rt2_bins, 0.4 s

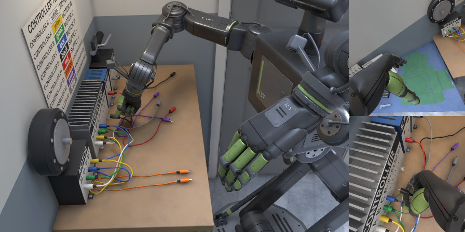R 538 -253 921, 60 31 -73, -23 -81 -53, 1, tips 18 35 107, 19 57 108, 7 45 62, -10 43 56, -22 42 51. L 330 334 1232, 0 0 -100, -100 0 0, 96, tips 15 12 123, 21 -106 124, 4 -106 125, -13 -107 122, -28 -104 102. Base. Camera 548 653 1634, -19 -76 -63, -97 26 -2

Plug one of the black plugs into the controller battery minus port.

0 132 131 120 129 128 133 255 127 125 131 127 130 130 128 128 128 128 128 128 128 128 128 128 128 128 128 128 128 0 128 128 128 128 128 128 128 128 128 128 128 128 128 128 128 128 128 128
